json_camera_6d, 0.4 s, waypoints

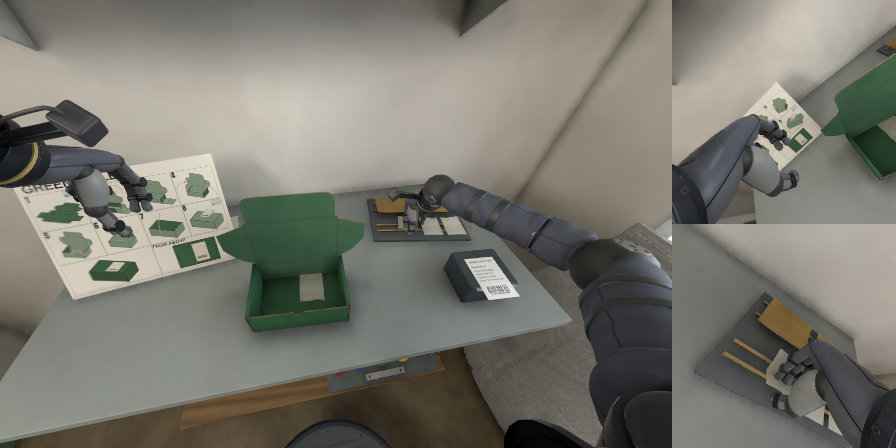R 233 9 783, 0 79 61, 2 -61 79, 18, tips 15 23 125, 21 55 126, 4 55 125, -12 56 121, -28 54 109. L -309 -12 369, 0 71 70, 16 69 -70, 40, tips 15 -19 124, 24 -74 125, 6 -74 125, -10 -40 66, -21 -39 60. Base. Camera 1426, 0 -71 -70
{"right": {"position": [0.233, 0.009, 0.783], "rotation": [-1.000, -0.013, 0.016, 0.020, -0.613, 0.790], "gripper": 0.018, "thumb": [0.015, 0.023, 0.125], "index": [0.021, 0.055, 0.126], "middle": [0.004, 0.055, 0.125], "ring": [-0.012, 0.056, 0.121], "little": [-0.028, 0.054, 0.109]}, "left": {"position": [-0.309, -0.012, 0.369], "rotation": [0.987, -0.111, 0.118, 0.162, 0.693, -0.702], "gripper": 0.040, "thumb": [0.015, -0.019, 0.124], "index": [0.024, -0.074, 0.125], "middle": [0.006, -0.074, 0.125], "ring": [-0.010, -0.040, 0.066], "little": [-0.021, -0.039, 0.060]}, "base": [0.000, 0.000, 0.000]}

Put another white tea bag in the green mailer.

{"right": {"position": [0.232, 0.002, 0.776], "rotation": [-1.000, -0.013, 0.016, 0.021, -0.617, 0.787], "gripper": 0.009, "thumb": [0.015, 0.026, 0.125], "index": [0.021, 0.048, 0.125], "middle": [0.004, 0.049, 0.125], "ring": [-0.012, 0.049, 0.121], "little": [-0.028, 0.049, 0.109]}, "left": {"position": [-0.310, -0.012, 0.369], "rotation": [0.987, -0.111, 0.117, 0.162, 0.693, -0.702], "gripper": 0.040, "thumb": [0.015, -0.019, 0.124], "index": [0.024, -0.074, 0.125], "middle": [0.006, -0.073, 0.125], "ring": [-0.010, -0.040, 0.066], "little": [-0.021, -0.039, 0.060]}, "base": [0.000, 0.000, 0.000]}
